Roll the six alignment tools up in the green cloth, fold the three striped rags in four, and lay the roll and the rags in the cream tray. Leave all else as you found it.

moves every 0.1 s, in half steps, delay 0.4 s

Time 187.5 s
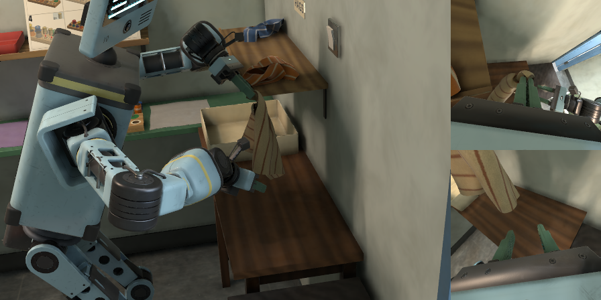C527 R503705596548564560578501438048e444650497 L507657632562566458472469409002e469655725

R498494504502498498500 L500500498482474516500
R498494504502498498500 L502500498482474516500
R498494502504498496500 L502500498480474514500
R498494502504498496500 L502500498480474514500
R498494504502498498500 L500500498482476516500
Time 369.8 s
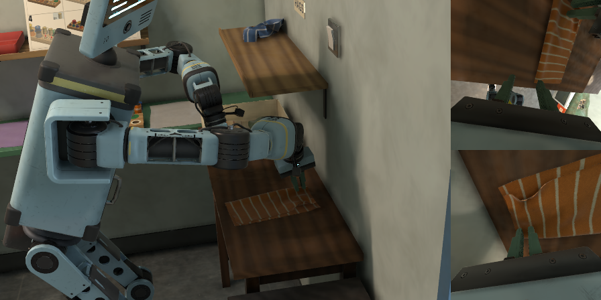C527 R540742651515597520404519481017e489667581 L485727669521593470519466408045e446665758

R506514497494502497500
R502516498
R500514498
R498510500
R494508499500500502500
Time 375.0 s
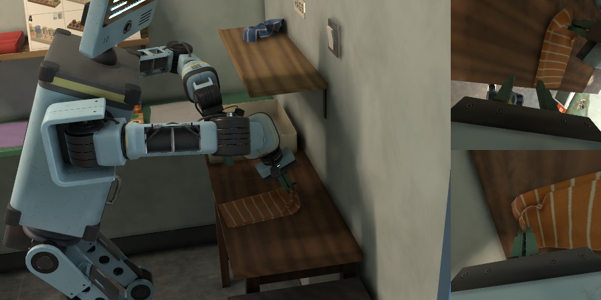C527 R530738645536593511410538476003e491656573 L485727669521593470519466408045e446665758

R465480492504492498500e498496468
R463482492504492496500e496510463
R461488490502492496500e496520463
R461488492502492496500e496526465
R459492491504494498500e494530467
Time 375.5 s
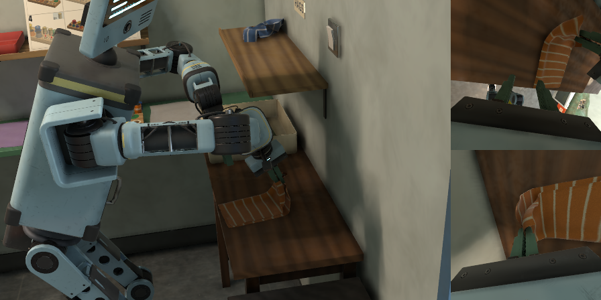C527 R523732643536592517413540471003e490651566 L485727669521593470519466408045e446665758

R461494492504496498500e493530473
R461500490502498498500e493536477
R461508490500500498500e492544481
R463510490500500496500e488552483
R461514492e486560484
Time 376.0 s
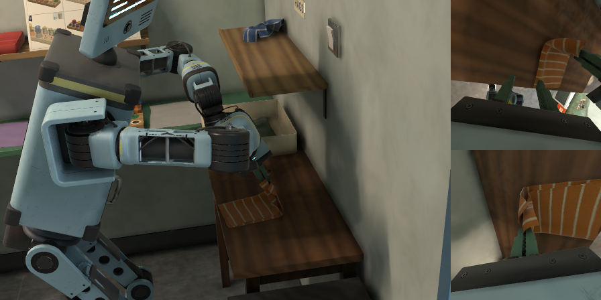C527 R512728641537590522416543467003e489657556 L485727669521593470519466408045e446665758

R461516492500500498500e483564486
R463516492500502496500e481562488
R467518492e481556490
R469522492500500496500e479552492
R469526492500500496500e479552492
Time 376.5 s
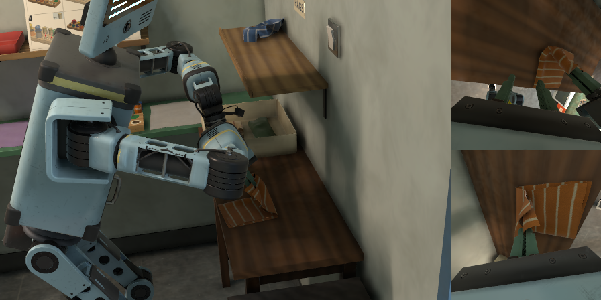C527 R500731638539589523417545466003e485673550 L485728669521593470519466408045e446665758

R471526493500500496500e479546494
R476524495500500496500e481540494
R484516496e484530496
R492512497e490518497
R498504500
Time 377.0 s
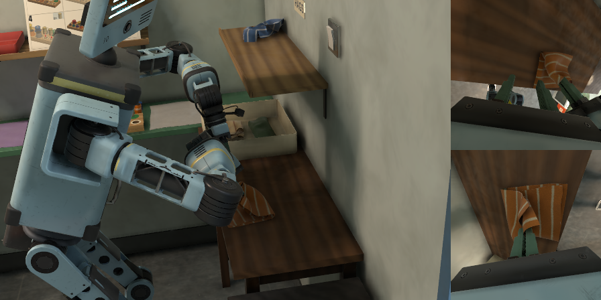C527 R491738636542588523419548467003e480687548 L485728669521593470519466408045e446665758

hold
hold
hold
R496504498
R494506495e489514495
R491508495500498498500e483522492
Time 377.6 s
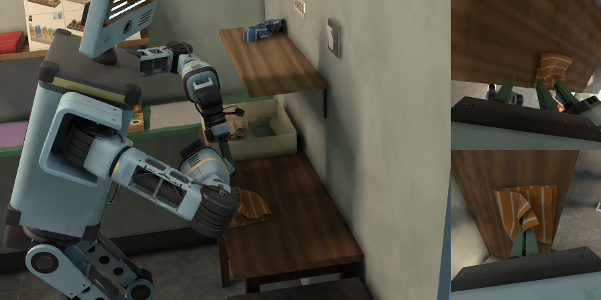C527 R489740635543587523419549467003e478691547 L485727669521593470519466408045e446665758

R489510495e485522492
R487512492498498500500e485522494
R489510493e483522494
R489508495e483520494
R491510495e485520494
R492508495
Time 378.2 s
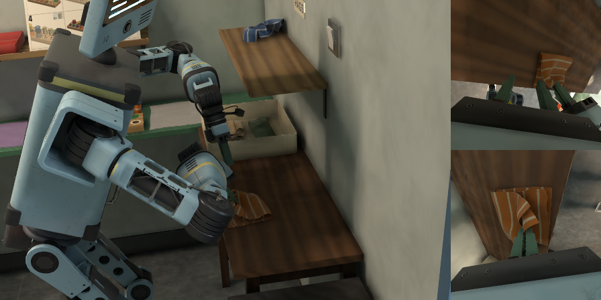C527 R487742634544587524420550466003e474696545 L485728669521593470519466408045e446665758

R494506497
hold
hold
hold
hold
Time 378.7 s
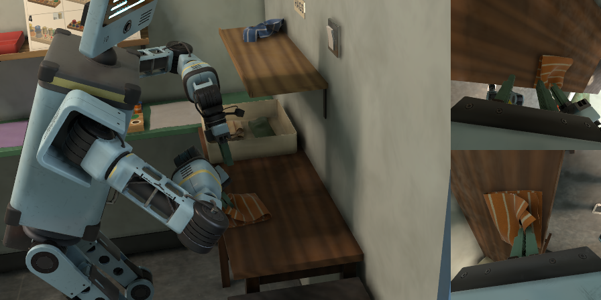C527 R484744633543587523420549465003e471700544 L485727669521593470519466408045e446665758

R498500500500500500510
R496500500500500500513
R492500499
R490500499500500504505
R486498498499498506500
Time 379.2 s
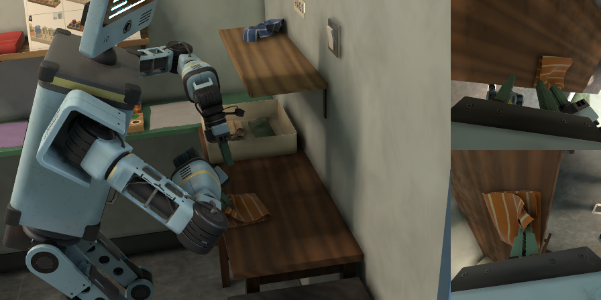C527 R484744633543587523420549465003e471700544 L485727669521593470519466408045e446665758

R484498498497496508500
R478498496495494509500
R473494493495492511503
R469488490496490514500
R471480487498486514503
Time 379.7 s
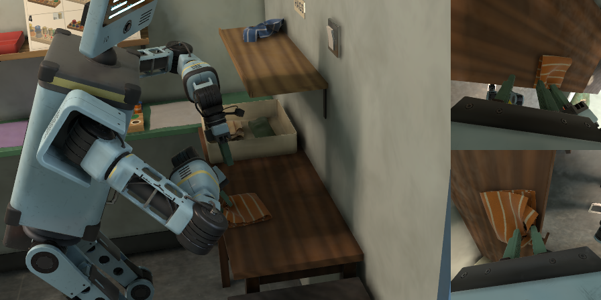C527 R481744632540589523419545464021e470700544 L485727669521593470519466408045e446665758

R483468476499480512500e510466467
R494454461499474510503e508450449
R512444447500470504500e498438427
R528442433500468498503e484428412
R539444422501468494500
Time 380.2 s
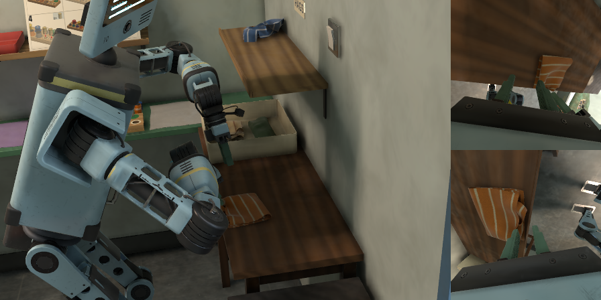C527 R474740629526593524419535452027e472696540 L485728669521593470519466408045e446665758

R546448417501468492500
R541458422501470492500
R536468434499472492500
R525480453497478494500
R517488472496486496500
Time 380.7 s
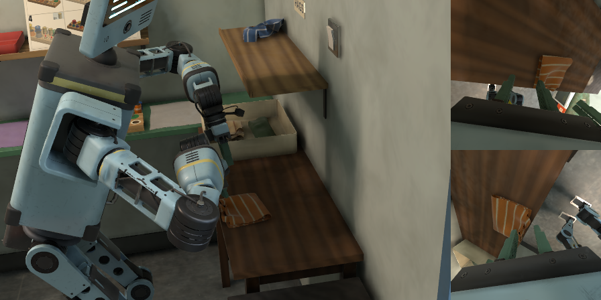C527 R481724610520593531437537431033e465678517 L485727669521593470519466408045e446665758

R508494487498492498500
hold
hold
hold
hold
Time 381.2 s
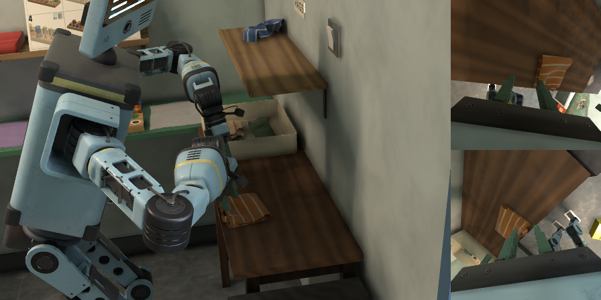C527 R487719599519592534451539422033e457671507 L485727669521593470519466408045e446665758

L505500492502506498500
L510502485504514498500
L515504476508524499500
L519506470510530497503
L522506466509532495500
L520506468508532497500
L519506470510532497500
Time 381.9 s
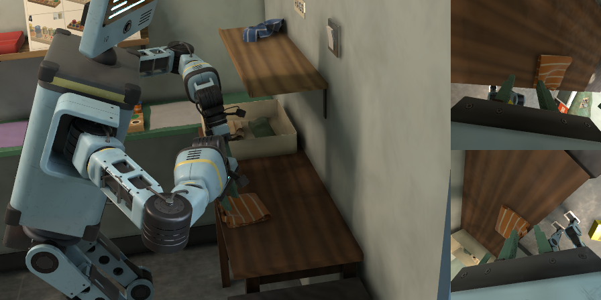C527 R487719599519592534452539421033e457670506 L487728667520593470512468406045e450665754

L519508470510532497500e533490459
L519508470508532497500e529490461
L519508472508530497500
L517508474508530497500
R500502500 L517510474508530499500
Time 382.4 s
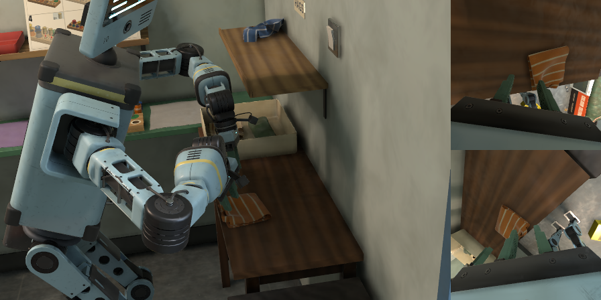C527 R487719599519592534452539421033e457670506 L492729659514596474482477405048e459663744

L517508476508530499500
L517510476508530497500
L517510478510530499500
L517510478510530499500
L517510478508530499500
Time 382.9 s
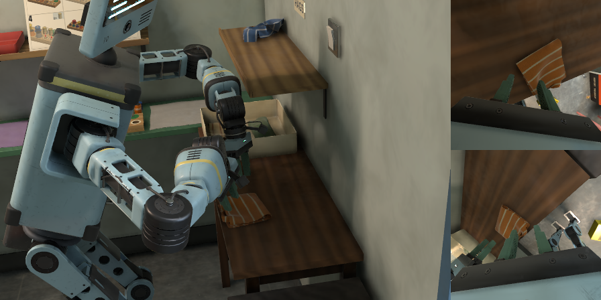C527 R487719599519592534452539421033e457670506 L497732651509597478454484412048e465663733

L514512479508530501500
L514514481508532501500
L514514481510532501500
L514514481510532503500
L514514481510532503500
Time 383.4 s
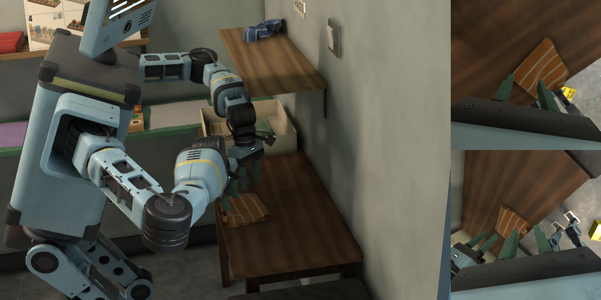C527 R487719599519592534452539421033e457670506 L501735645504599485431492428048e470663722

L516514482510532503500
L516514484510532503500
L512512487508526503500
L502500500500500500500
hold
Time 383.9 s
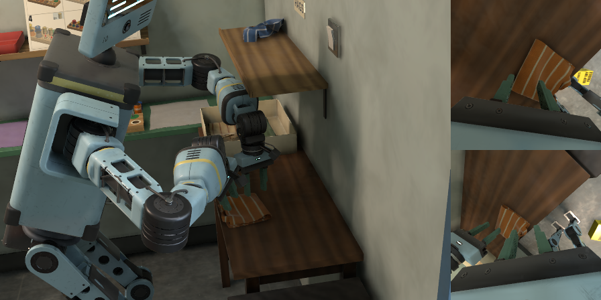C527 R487719599519592534452539421033e457670507 L504739640498600493412495452048e472665710

L500500500
hold
hold
Le498510502
Le493528505
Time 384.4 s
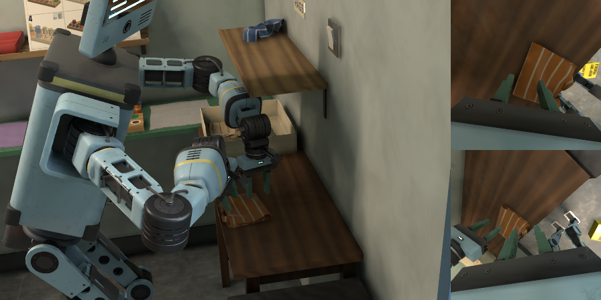C527 R487719599519592534452539421033e457670506 L505739639497600494411495456048e473665709

Le491544505
Le490550503
Le488550501
Le486548498
Le486544496
hold
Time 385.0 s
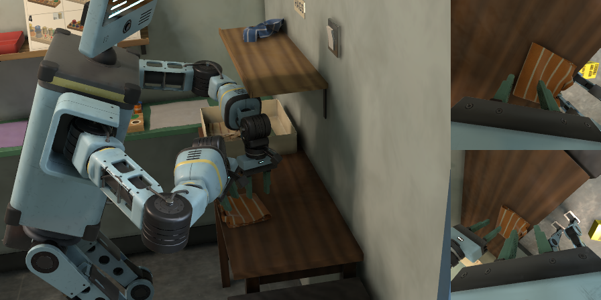C527 R487719599519592534452539421033e457670506 L505739639497600494411495455048e471673710

hold
hold
L500500500
hold
L500502500500502500500
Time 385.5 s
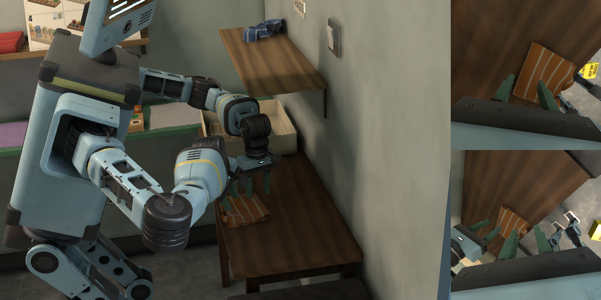C527 R487719599519592534452539421033e457670506 L505739639497600494411495455048e468681710

L502510498502506500500
L504518496504510500500
L505526494504516500500
L505530494504518502500
L502530496504514502500
L502524498502508500500
L502520500
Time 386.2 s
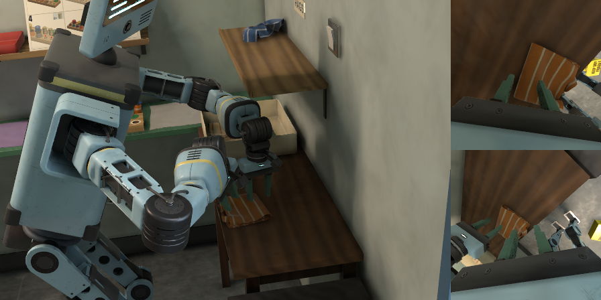C527 R487719599519592534452539421033e457670506 L506743639496600496408495462048e469682707

L500516500
L500512500
L500506498500500500495
L500504500
L498504500502500500496
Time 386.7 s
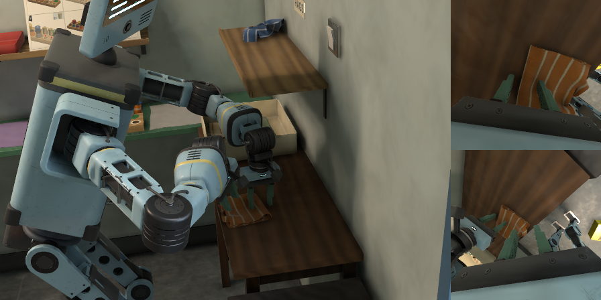C527 R487719599519592534452539421033e457670506 L506749638495600498405495469048e468684704

hold
L498502500500500498496
L496502500
L496502500500498498496
L494502499502498496500
